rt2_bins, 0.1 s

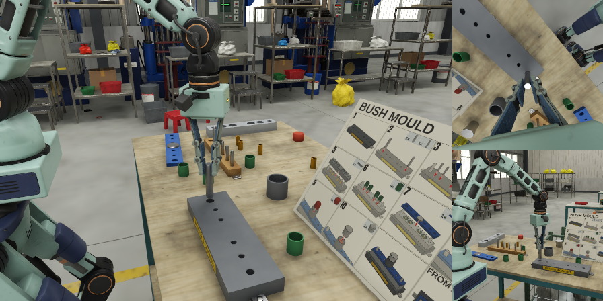R 460 -210 123, 1 0 -100, -87 50 -1, 17. Base. Camera 289 -852 431, 29 88 -38, 95 -32 -1

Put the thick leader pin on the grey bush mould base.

0 128 128 123 128 128 128 238 128 128 128
